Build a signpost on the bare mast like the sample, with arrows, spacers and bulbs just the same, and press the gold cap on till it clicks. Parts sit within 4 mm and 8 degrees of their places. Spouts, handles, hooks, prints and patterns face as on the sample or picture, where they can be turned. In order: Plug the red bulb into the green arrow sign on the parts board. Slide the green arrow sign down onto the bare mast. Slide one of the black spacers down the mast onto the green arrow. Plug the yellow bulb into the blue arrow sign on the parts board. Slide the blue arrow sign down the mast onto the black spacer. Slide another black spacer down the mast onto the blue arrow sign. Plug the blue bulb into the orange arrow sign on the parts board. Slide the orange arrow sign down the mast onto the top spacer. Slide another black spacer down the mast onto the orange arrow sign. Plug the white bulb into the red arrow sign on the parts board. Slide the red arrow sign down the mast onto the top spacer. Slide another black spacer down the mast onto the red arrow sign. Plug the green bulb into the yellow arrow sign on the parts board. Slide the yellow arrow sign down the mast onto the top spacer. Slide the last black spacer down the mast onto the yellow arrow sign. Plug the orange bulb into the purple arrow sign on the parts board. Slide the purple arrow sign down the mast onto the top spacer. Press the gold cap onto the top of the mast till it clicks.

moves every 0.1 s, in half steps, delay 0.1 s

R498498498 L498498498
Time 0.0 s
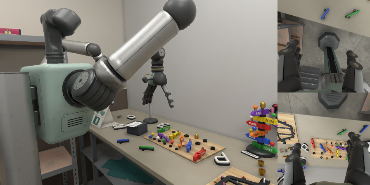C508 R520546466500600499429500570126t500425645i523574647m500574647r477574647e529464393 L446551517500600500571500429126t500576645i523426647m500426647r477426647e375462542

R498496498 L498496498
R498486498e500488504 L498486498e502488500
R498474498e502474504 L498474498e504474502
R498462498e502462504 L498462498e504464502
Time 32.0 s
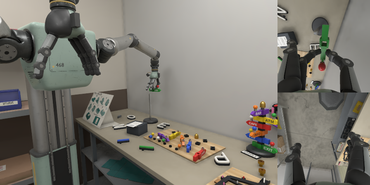C508 R452504369499600500563501577126t500425645i523574647m500574647r477574647e379422353 L533549648500600500575500567008t500513644i523417643m500487646r477422645e485454587

hold
hold
hold
hold
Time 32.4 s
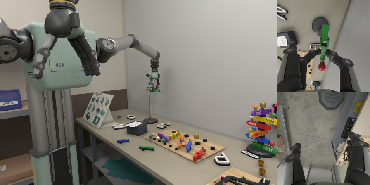C508 R452504369499600500563501577126t500425645i523574647m500574647r477574647e379422353 L533550648500600500574500567008t500513644i523417643m500487646r477422645e486455587

hold
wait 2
L482500495
L468504491
L460504489502502500500
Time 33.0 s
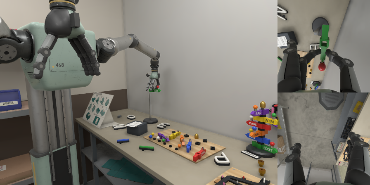C508 R452504369499600500563501577126t500425645i523574647m500574647r477574647e379422353 L532550648499600500574500567008t500513644i523417643m500487646r477422645e484454587

L458506489
L470512491
L486520494
L496524498500500502500
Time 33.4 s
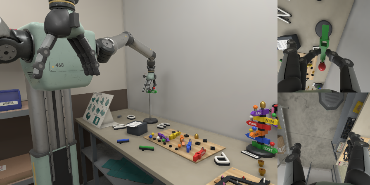C508 R451504369499600500563500577126t500425645i523574647m500574647r477574647e379422353 L525552646500600501575499566008t500513644i523417643m500487646r477422645e477450589

L498522500
L496512500
L494502498
hold
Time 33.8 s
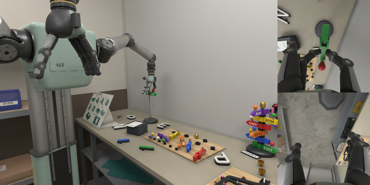C508 R452504369499600500563501577126t500425645i523574647m500574647r477574647e380422353 L525557646499600501575500566008t500513644i523417643m500487646r477422645e477452590

hold
hold
L496512500504500502500
L496528500506500506500t500475487m500541471r500501500
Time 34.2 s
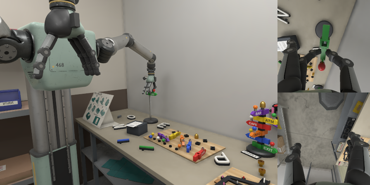C508 R452504369499600500563501577126t500425645i523574647m500574647r477574647e379422353 L525557646499600502575500566008t500513644i523417643m500488646r477422645e477452590

L494538498510500510500t500481491m500535478
L494548498516500516500t500485494m500528485
L496552498520500517500t500486495m500524488
L496548498521500519500t500487496m500521490
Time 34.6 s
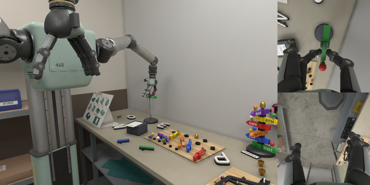C508 R452504369499600500563500577126t500425645i523574647m500574647r477574647e379422353 L525564645492599510575500566009t500515645i523417643m500489646r477423645e482456589

L496546498523500519500t500489496m500519491
L498548498523500519500t500489496m500517492r500499500
L498548498523500519500t500490496m500516493
L498548500523500519500m500515493
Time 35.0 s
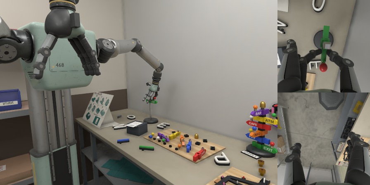C508 R452504369499600500563500577126t500425645i523574647m500574647r477574647e379422353 L525575645478594525575500566009t500516645i523417643m500489646r477423645e492464585

L500550500523500519500m500514494
L500550498522500517500t500491497
L498546498520500517500
L498542498518500515500m500513494
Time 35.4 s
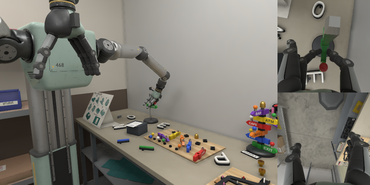C508 R452504369499600500563500577126t500425645i523574647m500574647r477574647e379422353 L525586645465585539575500566010t500516645i523417643m500488646r477422645e502479579

L498538498514500512500
L498536498510500506500
L498536498m500513495
L498536498e509560468
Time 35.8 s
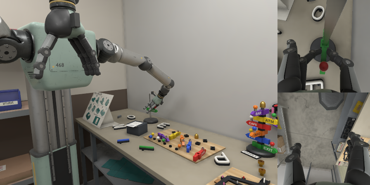C508 R452504369499600500563500577126t500425645i523574647m500574647r477574647e379422353 L525595645458577548575500566010t500516645i523417643m500488646r477422645e508497571

L498536500e505566464
L498534500e499574460
L498534498e491572464
L500534498
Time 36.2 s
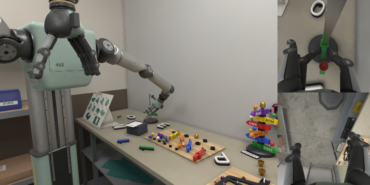C508 R452504369499600500563500577126t500425645i523574647m500574647r477574647e379422353 L525603645458577548575500566010t500515645i523417643m500488646r477422645e508511564

L500534498
L500532500
L500528500
L500520498
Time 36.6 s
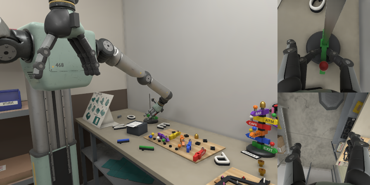C508 R451504369499600500563500577126t500425645i523574647m500574647r477574647e379422353 L525611645458577548575500566010t500515645i523417643m500488646r477422645e505521560

L498512498
L498506498500502500500
hold
hold
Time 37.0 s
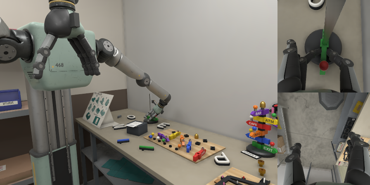C508 R452504369499600500563500577126t500425645i523574647m500574647r477574647e380422353 L525614645458576549575500566010t500515645i523417643m500488646r477422645e504523560

L496500498t500493497i500496497m500510496
L494498498t500498499i500498499m500503499e510484502
L494498498t500501500i500499500m500499500
L494498498
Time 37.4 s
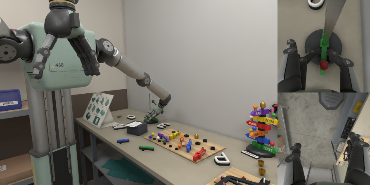C508 R452504369499600500563501577126t500425645i523574647m500574647r477574647e380422353 L525613645458576549575500566011t500516645i523417644m500488646r477422645e505522560

Lt500501500m500499500
Lm500499500
Lt500503500i500497498m500497500r500495498
L496494500t500507499i500492495m500493500r500489494
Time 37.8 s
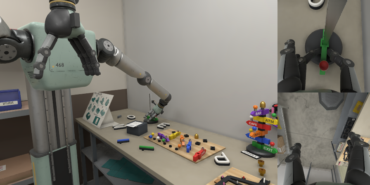C508 R452504369499600500563501577126t500425645i523574647m500574647r477574647e379422353 L525614645458577549576500566014t500517646i523416643m500486646r477422645e505521560

L500480498t500509499i500487491m500490500r500485491
L504464496500498498500t500508499i500487491m500491500r500484490
L508444488i500491493r500486490
L509432480t500503500r500491493
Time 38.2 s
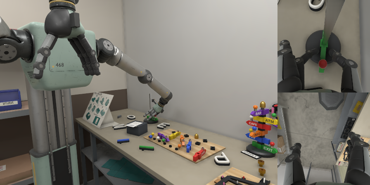C508 R452504369499600500563501577126t500425645i523574647m500574647r477574647e379422353 L526610645458577549575499566030t500525645i523405636m500477646r477408637e507516561

L511436474498504502500i500495496r500496496
L513450470498510500500r500496496
L521472465496520498500r500497498
L529492461496530498500i500498498r500498498
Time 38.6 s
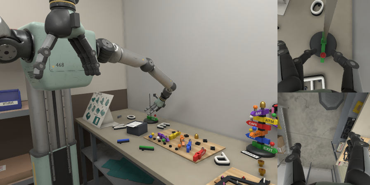C508 R452504369499600500563501577126t500425645i523574647m500574647r477574647e379422353 L530597639460577550578499563035t500527645i523399631m500474646r477402633e510496569

L543504447494544498500r500496496
L554508432492554496500i500498498
L560506422490560496500i500497497
L562506416490562498500
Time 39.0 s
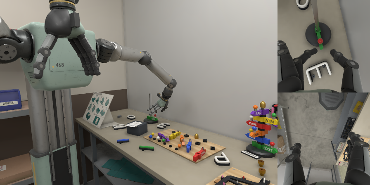C508 R452504369499600500563501577126t500425645i523574647m500574647r477574647e379422353 L540597628479580556593500536035t500527645i523400631m500474646r477399630e506485576

L564504414490564498500
L565504410488564498500
L563504408488562500500
L563504404490564502500
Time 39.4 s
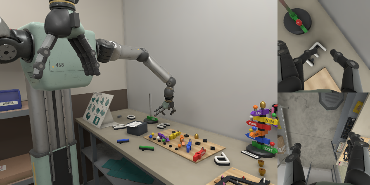C508 R452504369499600500563501577126t500425645i523574647m500574647r477574647e379422353 L554599612503584554600500494035t500527645i523399631m500474646r477398629e503480579

L563504402490564504500
L561506398490564504500
L559506398490564504500
L559506396492564506500
